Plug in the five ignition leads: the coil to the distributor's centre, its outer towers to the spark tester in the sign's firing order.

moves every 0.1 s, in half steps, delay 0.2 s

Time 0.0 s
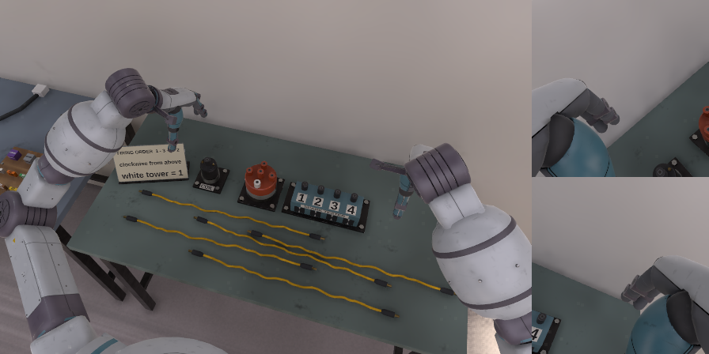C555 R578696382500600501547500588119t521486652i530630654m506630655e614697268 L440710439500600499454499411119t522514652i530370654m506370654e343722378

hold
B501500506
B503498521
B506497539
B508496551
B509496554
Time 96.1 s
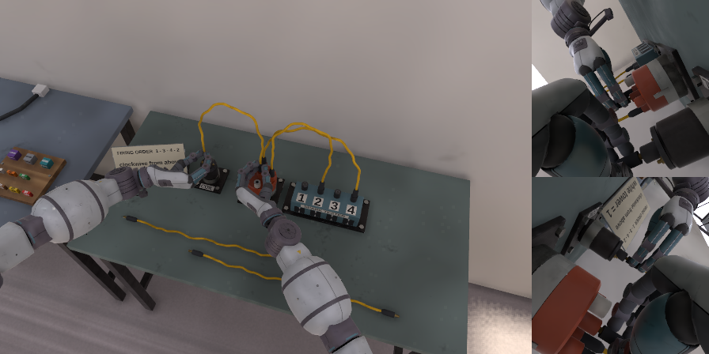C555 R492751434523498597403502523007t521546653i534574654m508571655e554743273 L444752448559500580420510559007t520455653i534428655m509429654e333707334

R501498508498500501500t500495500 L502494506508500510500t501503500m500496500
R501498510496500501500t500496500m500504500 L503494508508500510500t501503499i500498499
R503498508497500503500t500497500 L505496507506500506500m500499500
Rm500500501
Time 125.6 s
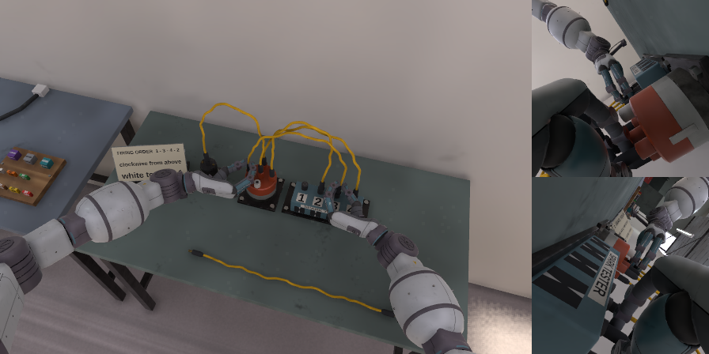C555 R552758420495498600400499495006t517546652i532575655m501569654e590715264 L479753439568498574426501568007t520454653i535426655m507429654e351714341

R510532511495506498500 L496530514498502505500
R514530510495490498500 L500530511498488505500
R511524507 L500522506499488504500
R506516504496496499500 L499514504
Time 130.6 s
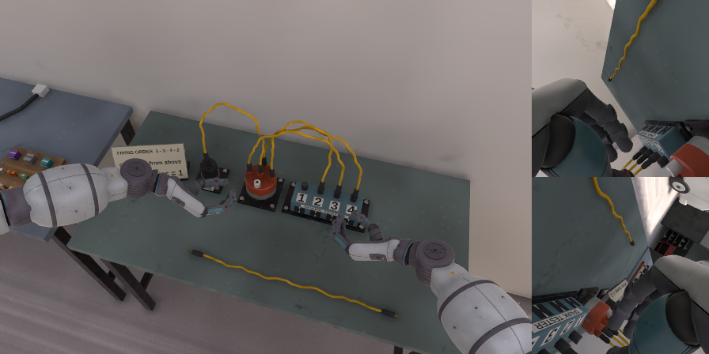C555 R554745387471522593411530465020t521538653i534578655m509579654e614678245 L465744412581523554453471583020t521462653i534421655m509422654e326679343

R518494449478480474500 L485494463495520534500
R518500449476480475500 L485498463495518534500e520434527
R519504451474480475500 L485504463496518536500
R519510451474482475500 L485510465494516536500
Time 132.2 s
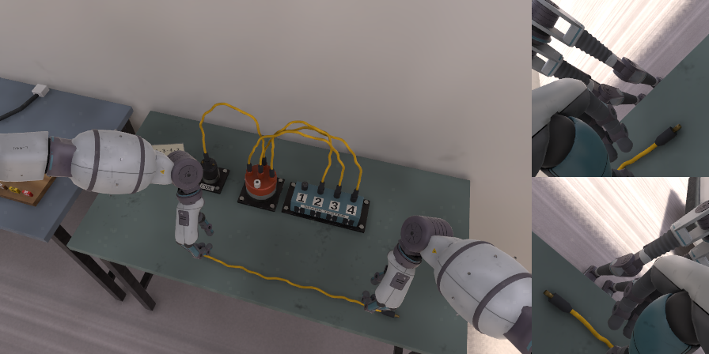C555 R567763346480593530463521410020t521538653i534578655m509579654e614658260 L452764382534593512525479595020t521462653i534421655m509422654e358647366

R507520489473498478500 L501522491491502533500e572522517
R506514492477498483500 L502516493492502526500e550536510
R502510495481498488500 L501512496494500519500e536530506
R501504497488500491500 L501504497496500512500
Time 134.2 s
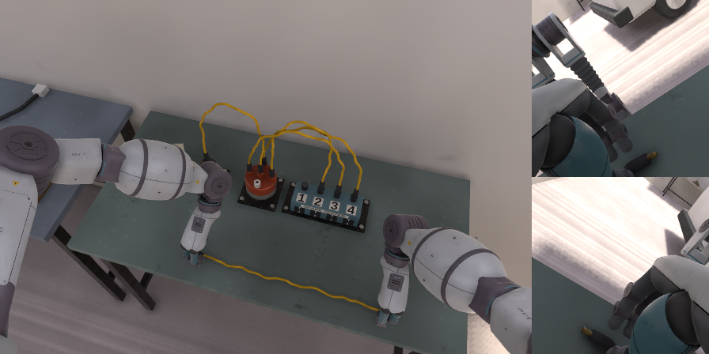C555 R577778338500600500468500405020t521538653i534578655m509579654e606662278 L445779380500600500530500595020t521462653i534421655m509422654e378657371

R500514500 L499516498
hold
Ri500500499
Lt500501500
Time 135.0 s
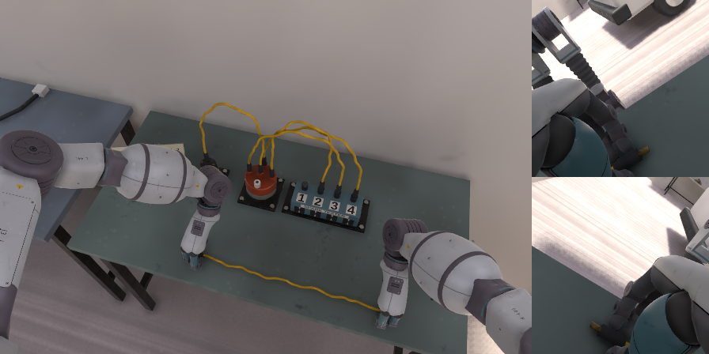C555 R577782338500600500468500405020t521538653i534578654m509579654e605665279 L445783380500600501530499595020t521462653i534422655m509422654e378660371

hold
R501502502
R501504502 Lt500502500i501500500
hold
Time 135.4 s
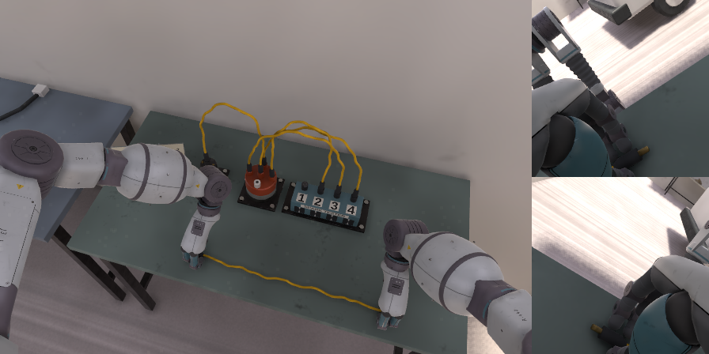C555 R578782338500600500468500405021t521538653i534578654m509579654e606665278 L445783380500600501530499595019t521461653i533422655m509422654e378660371

hold
L500504500
Rt500501500i500501501 Li500501500
Rt500504500i500497500m500496500 Lt500497500i500504500m500503500
Rt500505500i500496500m500495500 Lt500496500i500505500m500504500
Rt500505500i500494500 Li500505500
R500504500t500506499i500495500m500495500 Lt500495500i499500500m500504500
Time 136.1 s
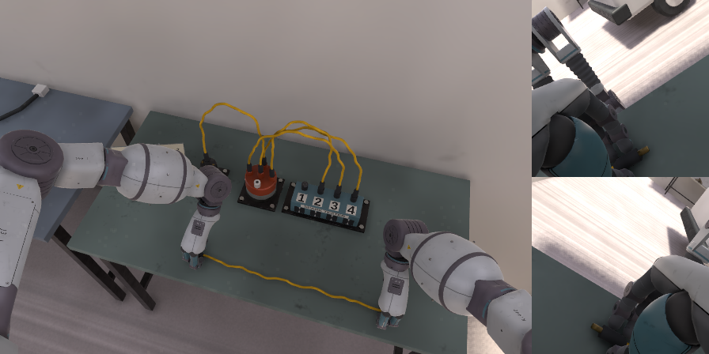C555 R578782338500600501468501405018t521539654i534577655m509577654e606665278 L445783380500600501530499595018t521461653i534423655m509423654e378660371

Rt500507499i500501500m500495500 Lt500495500m500504501
Rm500495500 Lt500494500i500499500m500504501
Rt500502500i499498500m500499500 Lt500493499m500505500
Rt501512496i499492498m499495497 Lt500492499m500500499
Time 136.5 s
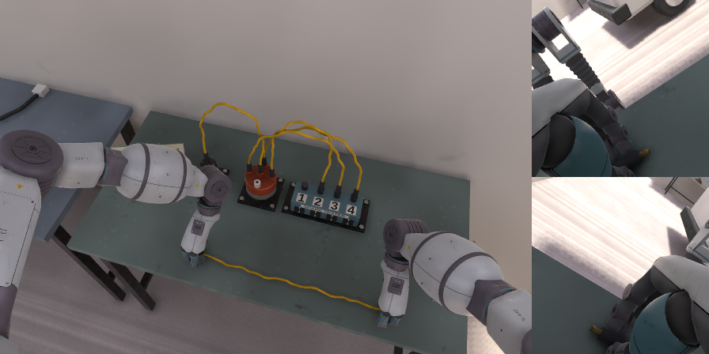C555 R578782338500600501468501405011t521542654i534574655m509571655e606665278 L445782381500600501530499595013t521460654i533425655m509428655e378660371

Rt502522492i498487496m499491495 Lt501490497i499504499m500504498
Rt503528490i498485495m499488494 Lt502481494i498508498m499508496
Lt503473490i498512496m499514494
Rt503526490 Lt503472490i498512496
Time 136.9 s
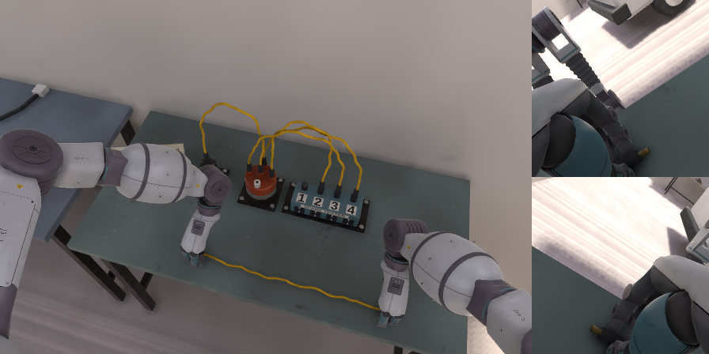C555 R578782338500600500468501405008t521544653i534572654m509570654e606665278 L445782381500600501530499595010t521457654i534426655m509429655e378660371

Ri497486495
Rt503526490m498488494 Lt503472490i498512496
Lm498513494
hold
hold
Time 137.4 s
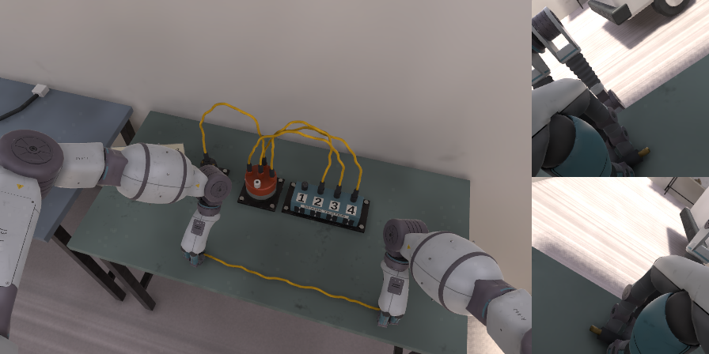C555 R578782338500600500468500405007t521544653i535572655m509570654e606665278 L445782381500600501530499595008t521456654i533427654m510430655e378660371

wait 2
R498470501 L501472497499500498500
R498438501503500503500e517462477 L501438497501500496500
R498422501517500511500 L500420500507498483500
R497432492526502518500 L497432492509498471500
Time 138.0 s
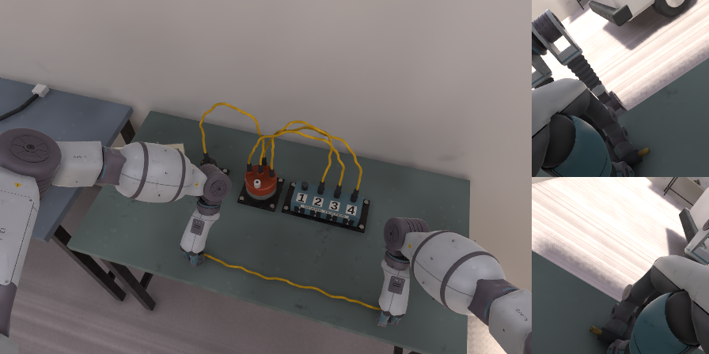C555 R578779338500600500468500405007t521544653i534572655m508571654e606664278 L445779380501600501530499595007t521456654i533427655m509430655e377659371

R496446489530504523500 L494446489511498464500e403468473
R495450493530504523500 L496448495512496462500
R493458498530504523500 L495456498511494464500
R491464503532506525500 L494464500509494465500
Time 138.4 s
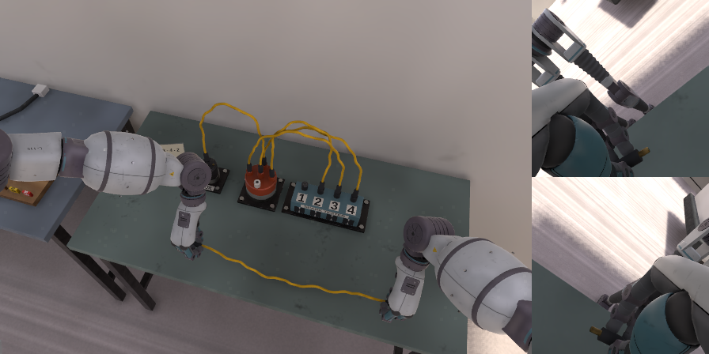C555 R577764338488597520466514407007t520544653i534572655m508571654e613656262 L445764380522597509527485595007t521455654i533427655m509429655e361649368

R488472508530508525500 L496470506510494462500
R489476517530510523500 L495476510510492462500
R487476530530510523500 L496478518510490462500
R487478541530512525500 L499478526508490463500
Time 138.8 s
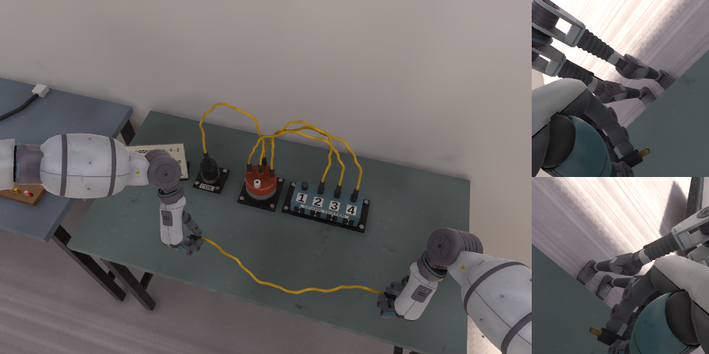C555 R574756341474587542458529414007t520544653i534572655m508571654e618655245 L446756381546587518517472594007t521455654i533427655m509429655e341648359

R487476552528514526500 L502476535509488465500
R487476560528514524500e501504491 L504476541509486465500
R486474569528514524500 L505474545506486464500
R484474574526516525500 L504474547506486464500
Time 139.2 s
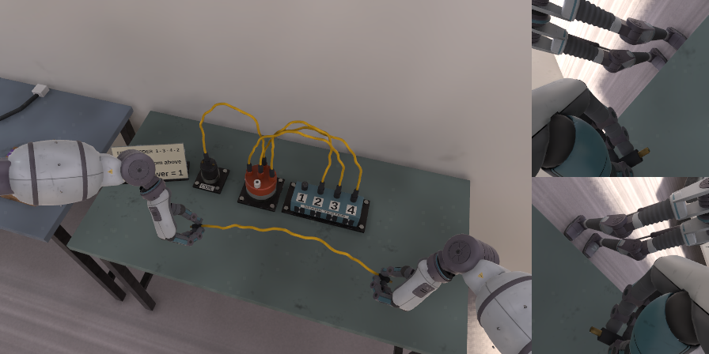C555 R571749351465570562445538426007t520544653i534572655m508571654e619656237 L446749388565571528500463593007t521455654i533427655m509429655e327652350

R481476577526518525500 L507476550506484464500
R482478581526518525500 L510478552506482464500
R480482581524520525500 L511482554504482464500
R478486582522520526500 L513484553503482467500e493536486
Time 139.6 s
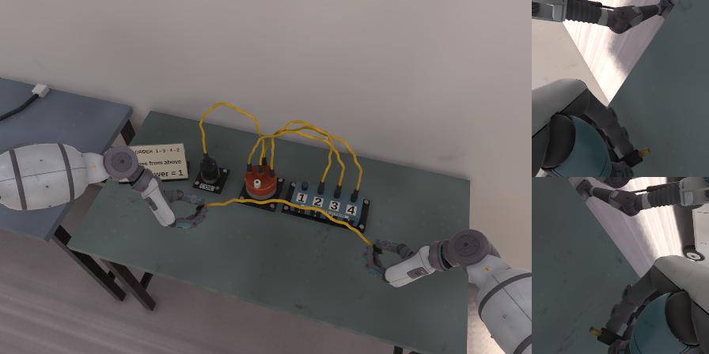C555 R568743368463550578430540441007t520544653i534572655m508571654e619659239 L448743399577551539480462590007t521455654i533427655m509429655e320659343

R471492580523520528500 L516490550502480465500e498542488
R466496578523522528500 L522494545502478465500
R452504574520524527500 L532504535501478466500
R439504573518524527500 L544502527501478466500
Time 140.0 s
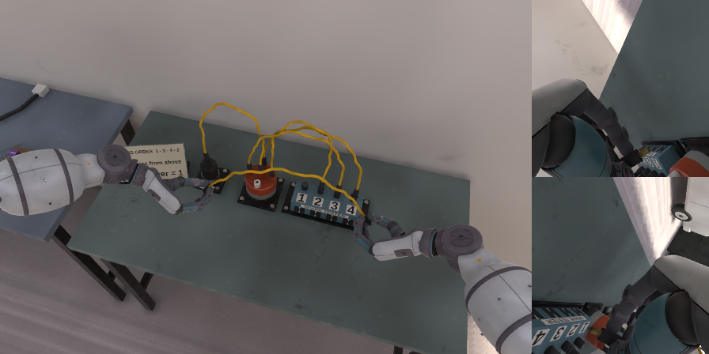C555 R563738386467530590416533458007t520544653i534572655m508571654e617667245 L451738411580531551458468585007t521455654i533427655m509429655e318666340

R427506569516524528500 L555504517499478467500
R418506561516522528500 L563506509497478467500
R411506549516524528500 L564504501495478468500
R409506541515524529500 L564504494495478468500
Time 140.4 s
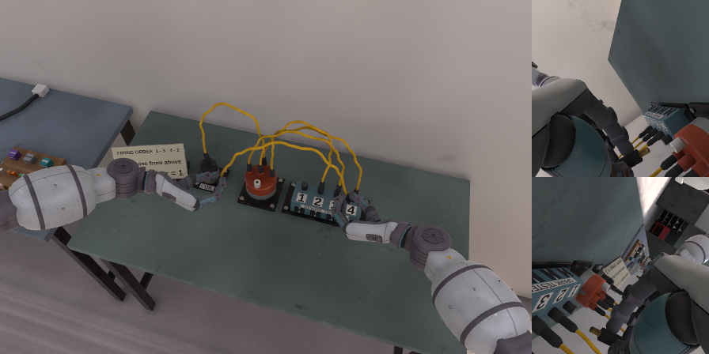C555 R551738402479513597405520477007t520544653i534572655m508571654e612681252 L461738417576513564439481577007t521455654i533427655m509429655e321681338

R410506540511520524500e445602518 L564504496495480474500
R418510549509514518500 L567506504497486480500
R435526561 L566514523498492488500
R453548566501502504500 L560530538
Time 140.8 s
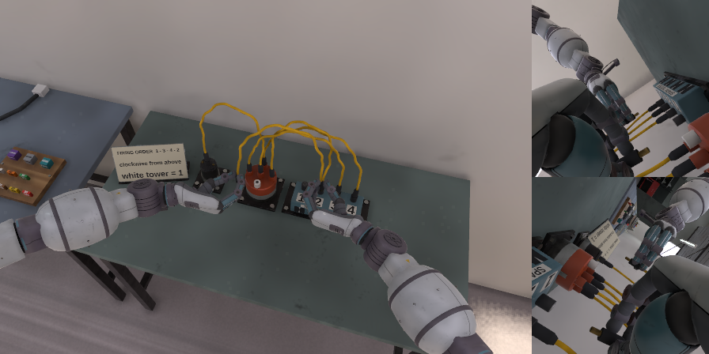C555 R534738412493501600400503493007t520544653i534572655m508571654e602702256 L473738418567502574426497567007t521455654i533427655m509429655e327700334

R478550559 L543528542
R495544540 L524526532
R500526519 L507516514
hold
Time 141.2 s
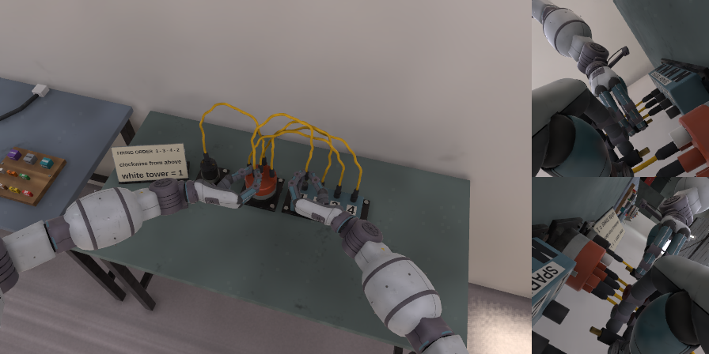C555 R527747425495500600400500495007t520544653i534572655m508571654e591713267 L484744426566500575425500566007t521455654i533427655m509429655e340709338

L499498498
hold
hold
hold
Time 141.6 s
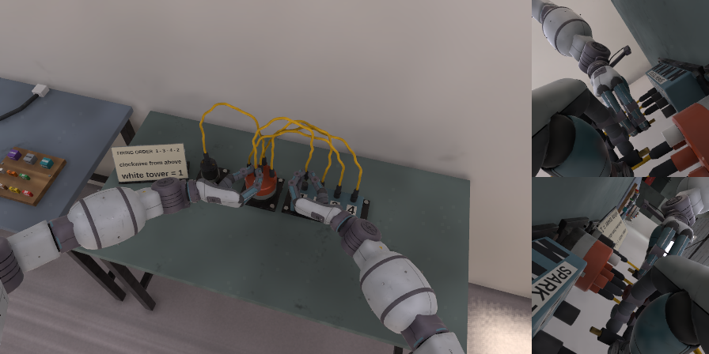C555 R526749426495500600400500495007t520544653i534572655m508571654e588715269 L484744426566500575425500566007t521455654i533427655m509429655e342710338

hold
R502500499
hold
hold
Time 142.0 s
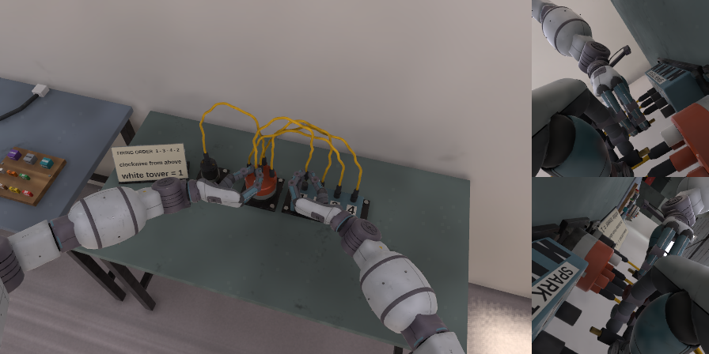C555 R526749426495500600400500495007t520544653i534572655m508571654e588715269 L485745427566500575425500566007t521455654i533427655m509429655e342710338

hold
R498510501499502509500 L500514500
R496520501499502515500 L499526498500502500500
R496524499500500511500 L499528498
R498512501501500504500 L499514503
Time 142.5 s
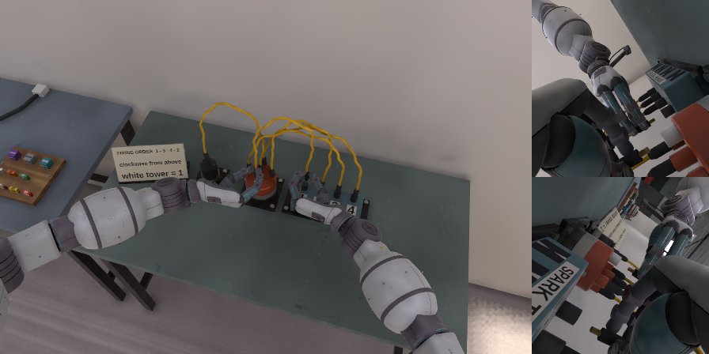C555 R527750426495500600400498495007t520544653i534572655m508571654e588716269 L485745427566500575425500566007t521455654i533427655m509429655e342711338

R500506500 L501506502
hold
hold
hold
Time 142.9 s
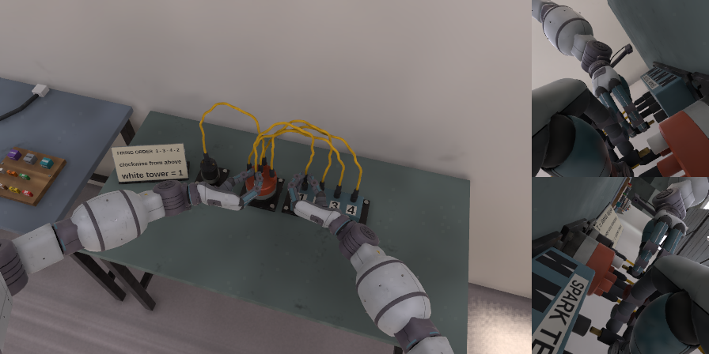C555 R526754426495500600400493495007t520544653i534572655m508571654e585719269 L484750427566500575425500566007t521455654i533427655m509429655e344713338

hold
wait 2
R499498498
hold
hold
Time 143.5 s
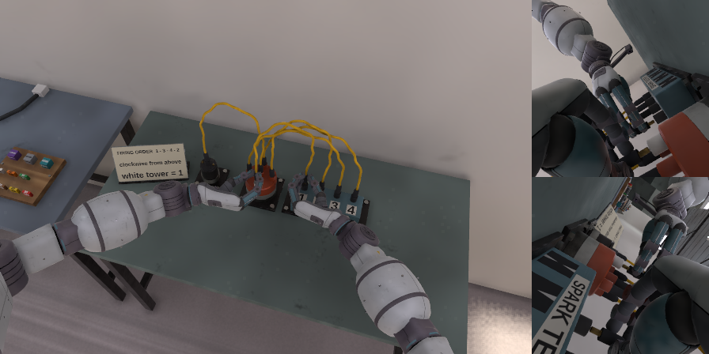C555 R526754426495500600400493495007t520544653i534572655m508571654e585720269 L484750427566500575425500566007t521455654i533427655m509429655e344713338

hold
R501502502 L497502499
hold
R501506502 L499504498
R500508500500502500500 L500506500500502500500
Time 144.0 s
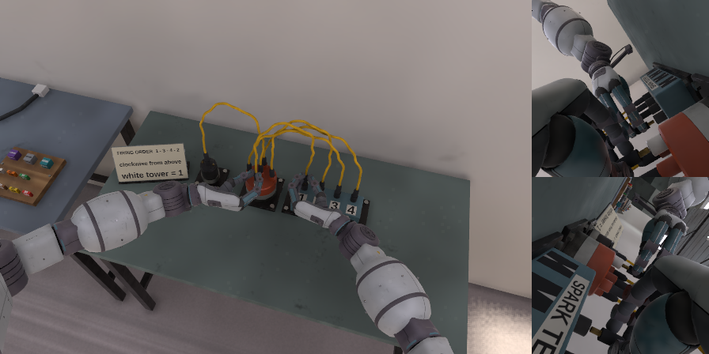C555 R526754426495500600400493495007t520544653i534572655m508571654e585719269 L484750426566500575425500566007t521455654i533427655m509429655e344713338

R496508499500512500500 L498510501500510500500
R494508500500518500500 L497510503500514500500
R498512501500504500500 L499514503498502501500
R504514501500488500500 L504516499498488501500
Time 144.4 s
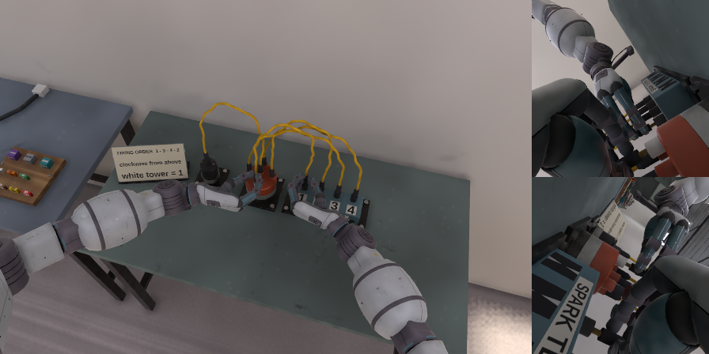C555 R526755426503500600400493503007t520544653i534572655m508571654e582724266 L484751427570499571429500570007t521455654i533427655m509430655e345712339

R506514504500498500500 L506516500500480500500
R502516506498512501500 L504518501501480502500
R502516506497502499500 L499516503499494503500
R508510506499488498500 L494510506498510501500e500478519
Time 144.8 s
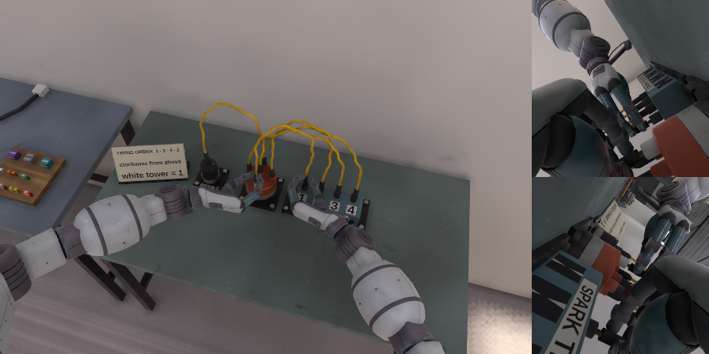C555 R526757426501499600400492501007t519544653i534571655m508571654e582723268 L485753426564500577423500564007t520455654i533427655m508429655e345715336

R511510507498488501500 L495510510498512501500
R508510504498494501500
R505510502
hold
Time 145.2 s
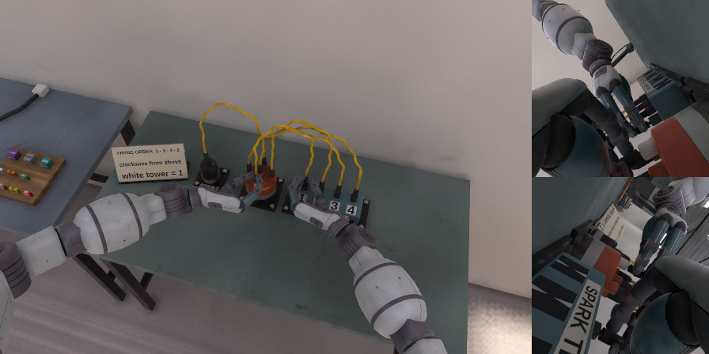C555 R527757426496499600400492496007t519545653i534572655m508571654e582722269 L484753427567500575425501567007t520455654i533427655m508429655e345714337

hold
R501506502t505525491m500488495 L499506504500500500500
R500502500t504516495i498492497m500493497 L501502502t503482494i499508497m500509496
R501500502499500496500t502504499i499499499m501501499 L501500504t501496498i500502499m500500498
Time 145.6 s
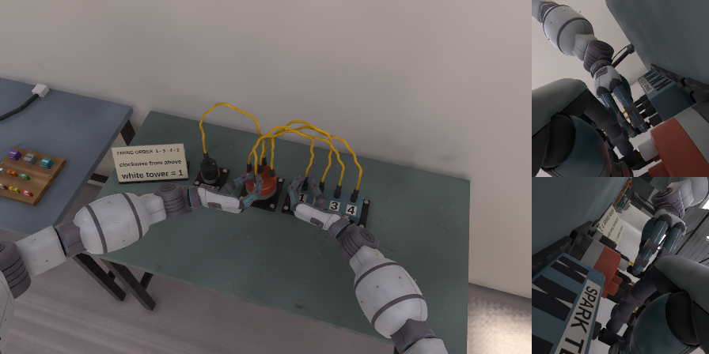C555 R527757426496499600400492495007t519544653i534572655m508571654e582722269 L484753427567499575425501567007t520455654i533427655m508429655e345714338

R500500506500500494500t502497500i499504500m501505500 L502498506t501503500i501498500m500496500
R500498511499500490500t502496500 L505498507501500502500t501504500m500495500
R500498511498500488500t502496500i500503500m500504500 L505496509t501503500m501496500
R498496507499500492500m500501500 Lm500498500
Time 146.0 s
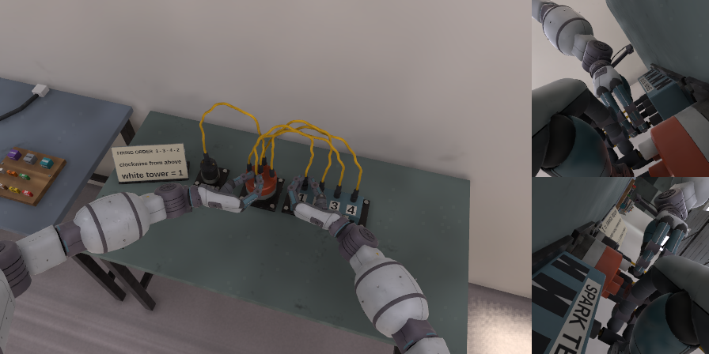C555 R527757426496499600400495496011t520542653i533574655m509574654e583721269 L485753427567500575425501567011t521458654i534425655m509427655e345714338

R499500503i501500500
Ri500499500 Lm500501500
hold
L500502500t500499500
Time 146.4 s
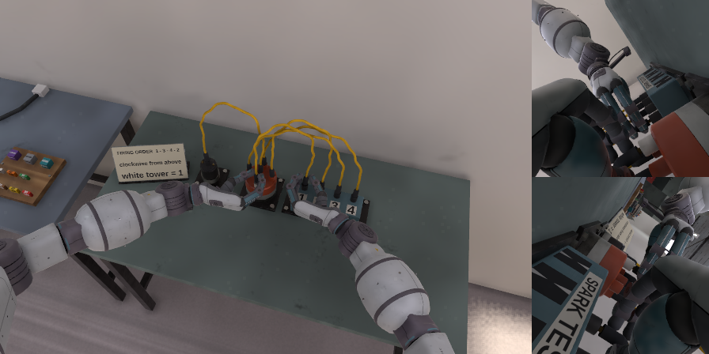C555 R526756428496500600400500496016t522539653i534576655m509576654e585718271 L485752428567500575425500567016t522460653i534424655m509424655e346713339

Li499501499
R500504500t499500500
Rt499501500 L499504498
R500504500 Lt499500500i500502500
Li500502500
hold
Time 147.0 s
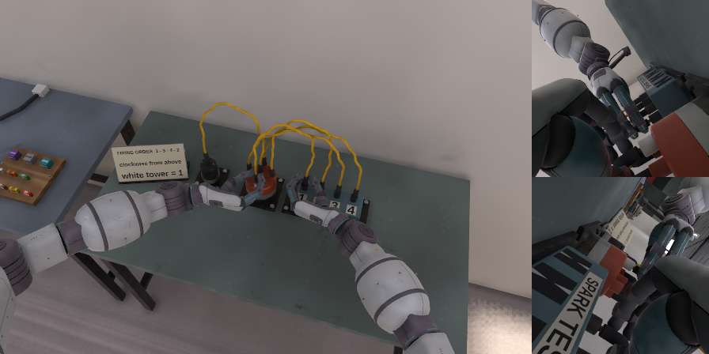C555 R527756428496500600400500496015t521540653i534575655m509576654e584718271 L485752428567499575425500567015t521460654i533424654m509425655e346713338

hold
Ri500496500m500497500 Lt500499500i500501500m500504500
Ri500495500m500495500 Li500499500m500505500
Ri500494500 Lm500506500
Ri500500499m500495500 Lm500506500
Rm500495500 Lt501491497i500504499m500503498
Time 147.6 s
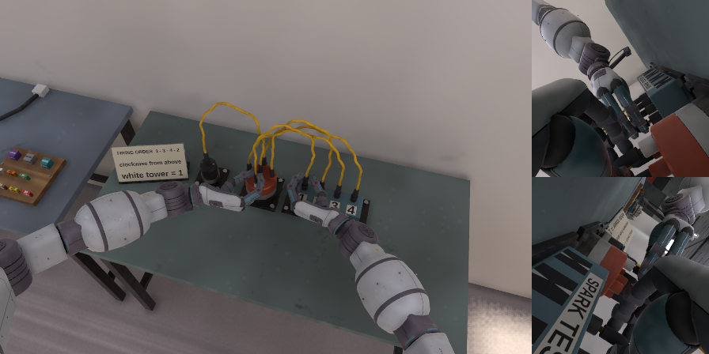C555 R526756428496500600400500496013t521540653i534573655m509572654e584718271 L485752428567500575425500567013t521460654i534424655m509428655e346713338

Rm500495500 Lt503475491i498511496m499509494
Rt501508498i499494499m499498499 L501502502t505462484i497519493m498516490
Rt503524492i498487496m499491494 Lt505460482i497520493m498519490
Rt505537485i497480493m498485491 Lt504466486i498516494m498516492
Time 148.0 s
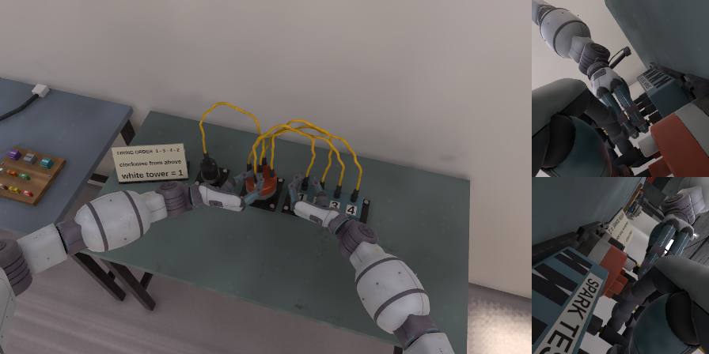C555 R526756428496500600400500496012t521539653i534574654m509569655e584718271 L485752428567500575425500567009t521457653i533426654m509430654e346713338

Rt505540482i496479491m498483490 Lt504470488i498514495m498514493
R499504503500508500500i496479492 L499506503500506500500t504466486i497516494m497517492
R495508504500522500500 L496510508500520500500t506463483i497518493m499519490
R499514504t506538483 L496516508t506461482i497519492
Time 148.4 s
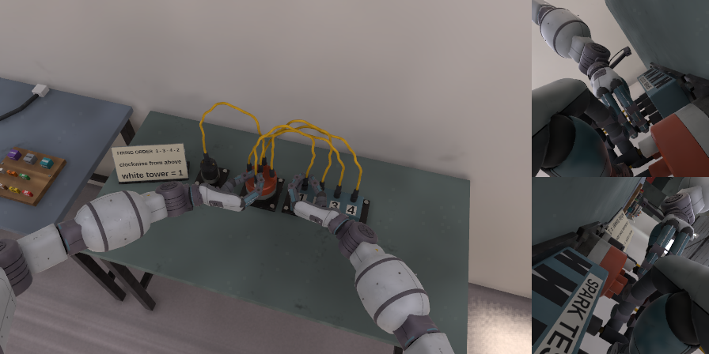C555 R526756428497500600400500497008t520542653i534572655m507568654e584719271 L485752428567500574426500567008t520456653i534426654m509429654e346713338

R508520504500492500500m502483491e505484515 L500522506499492503500m497520490
R513524506499488498500 L502530506499472503500i496520493
R512528509499510498500 L503532508499466503500t505460482
R507528508497514499500 L499530509
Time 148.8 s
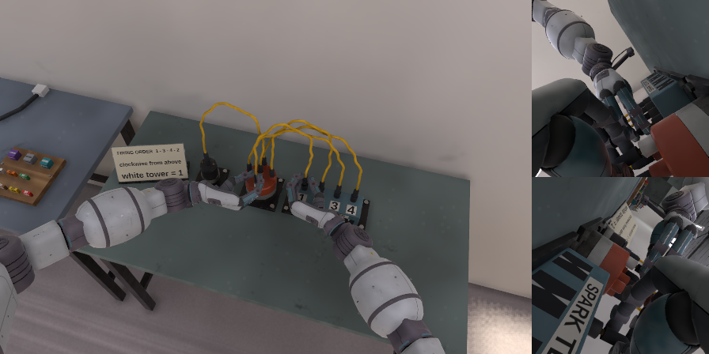C555 R526757428500499600400499500007t519542652i535571655m505568654e582722269 L485752428569499573427500569008t520456653i535426654m509430655e348712340

R513528506497492499500t507539483i495479491m502481490 L493526511499506503500
R516520509497480499500 L493518517501518502500
hold
hold
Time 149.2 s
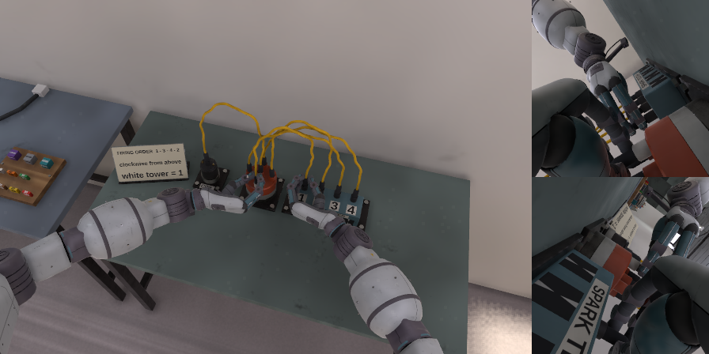C555 R526758428499498600400499499007t519543652i534572655m509569654e581722270 L485754428564499577423501564007t518455652i534426655m503430655e348718336

R512522509497500497500i496477491m496480490
hold
hold
R510526509497510499500t506540482m497479489 L496524514499508504500
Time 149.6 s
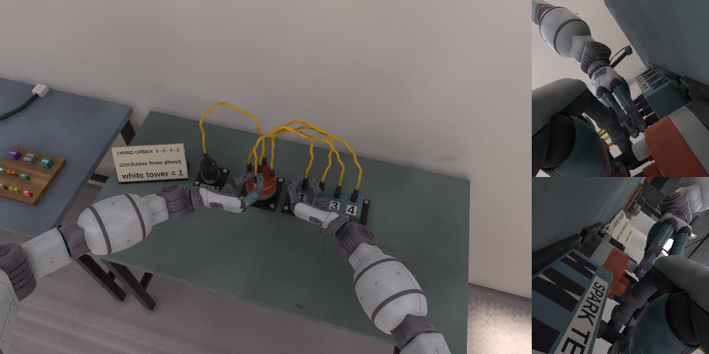C555 R526758428495498600400499495008t520543653i534572655m511569655e583719272 L485754428566498575425501566007t518454652i534426655m503429655e348716338

R508530512497516497500 L495530517499514504500
R512530510497506497500 L497530516499502504500
R514528510496490499500 L498530513498490505500
R512520509496490499500 L498530513498490505500
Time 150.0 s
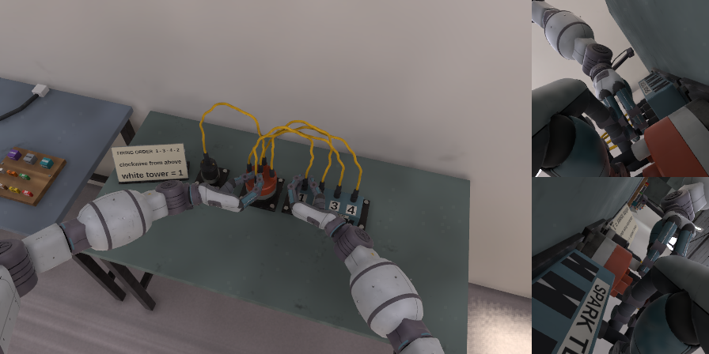C555 R526758428501498600400499501007t519543652i534572655m506569655e581722271 L485754428571498571429501571007t517454652i534425655m503429655e349714340

R506514506 L498528513
R501506504 L500516506
R498502501 L500506500
R498498501 L502502499499498503500
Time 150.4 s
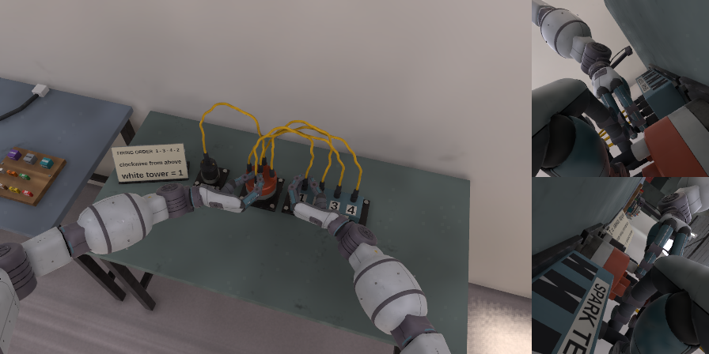C555 R526758428496499600400499496007t519543653i534572656m506569655e583719272 L485754428567498574426501567007t517454652i534425655m503429655e348716338

R498496501 L502502499
R500500500 L502506499
R500506500 L500510500
L500512500
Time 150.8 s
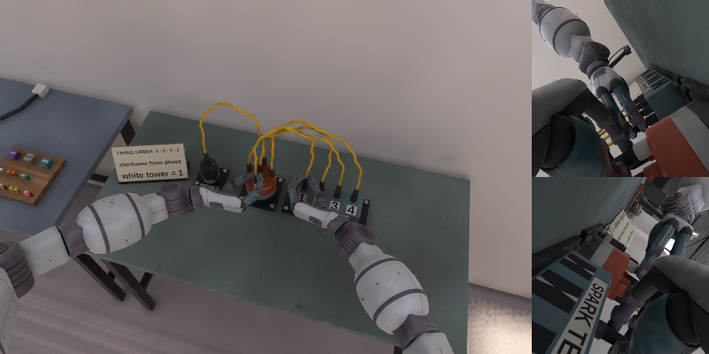C555 R526758428496500600400499496007t520542653i534571656m506568655e584719271 L485754428566499575425501566007t519455653i535426655m503430655e346715338

hold
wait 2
R498508501
R498510501
hold
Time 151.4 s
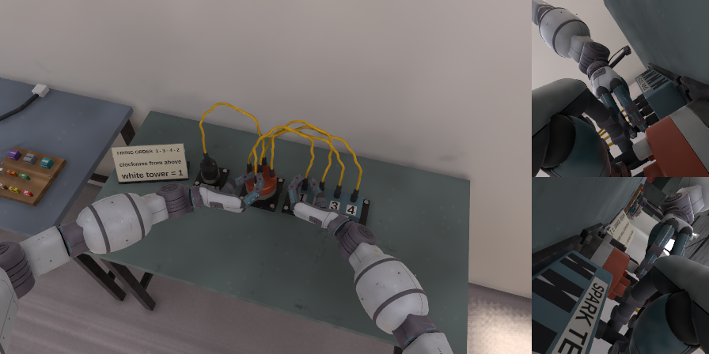C555 R526758428496500600400500496007t520542653i534571656m506569655e584719271 L485754428566499575425500566007t519455653i535425655m503430655e347715337

hold
Rt506537484i496479491m501482490 Lt507465485i496520492m504519490
Rt504522493i498490496m501491495 Lt505480493i497511496m504510494
Rt502504499i499501499m501504499 Lt503499499i498501498m504499498
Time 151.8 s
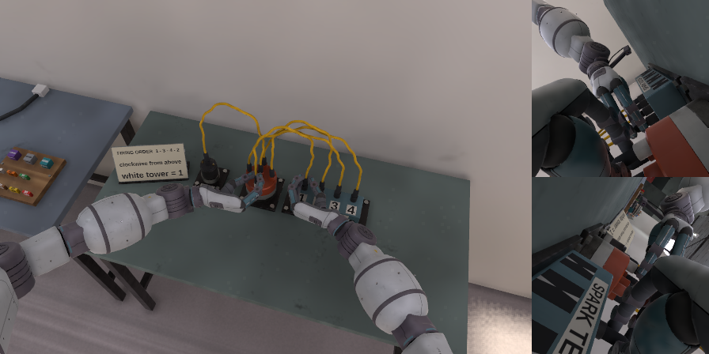C555 R526758428496500600400500496007t519542653i534571656m506568655e584719271 L485754428566499575425500566007t519455653i535425655m503430655e347715337

Rt501498500i499505499m500508499 Lt502506500i499498499m502494499
Rt501497500i499505499m500508500 Lt502507500i499498499m502494499
Rt502497500i500504499m501507500 L500510500t503506501m502495500
Rt502499500i500502500m500502500 Lt501502501m502497500
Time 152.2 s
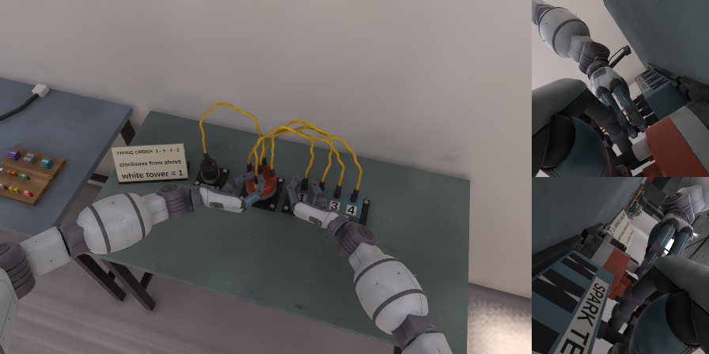C555 R526759428496500600400500496014t520540653i534575655m509574654e584719271 L485755428566499575425500566014t520458653i534424655m508425654e347715337

Lm501500500
R500502494t500501500i500499500m500498500 L498500494m500501500
R499500485i500499500 L494496489t500499500
R499494475 L485492482i500501500e476488494
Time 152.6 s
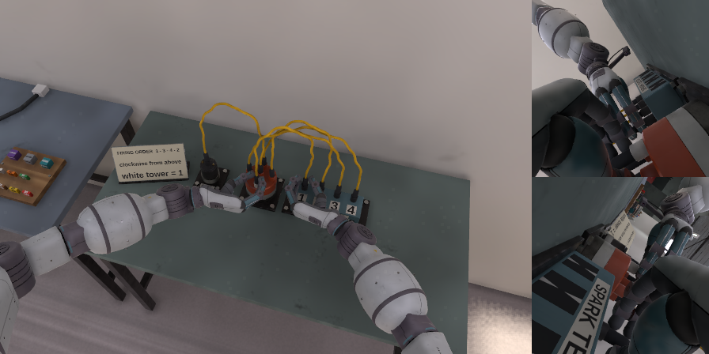C555 R526759428496500600400500496019t522538653i534577654m509578654e584719271 L485755428566500575425500566020t522462654i533422654m510422654e347715338

R501490466 L478488474
R502482459 L472480470
R503476454 L471476466
R504480464 L478478474
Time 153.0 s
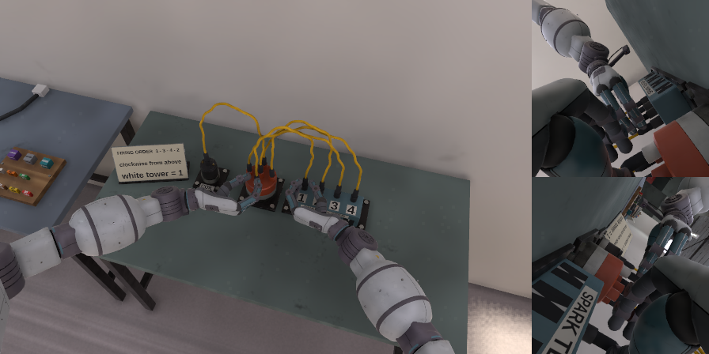C555 R526756422496500600400500496017t522539653i534577654m509576654e586719267 L482752424566500575425500566018t522461654i533423654m509423654e342713336

R500490483 L491492486
R499502498
L499506503
hold
